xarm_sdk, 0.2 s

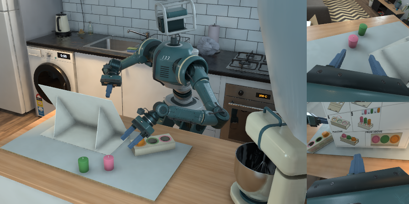R 453 -7 148, 53 63 -57, 76 -64 -1, 0. L 550 411 103, 81 -4 -59, -5 -100 -1, 70. Base. Camera 1100 1521 869, -48 -77 -42, -85 52 1
right.set_servo_cartesian([453.3, -6.7, 148.1, -179.5, -55.1, 49.4])
right.set_gripper_position(0)
left.set_servo_cartesian([550.5, 411.5, 103.2, -179.1, -54.1, -3.8])
left.set_gripper_position(538)
base.move(0.0, 0.0, 0.0)

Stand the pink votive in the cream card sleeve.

right.set_servo_cartesian([453.5, -6.8, 148.0, -179.4, -55.1, 49.4])
left.set_servo_cartesian([585.0, 419.6, 100.2, -179.1, -54.1, 3.2])
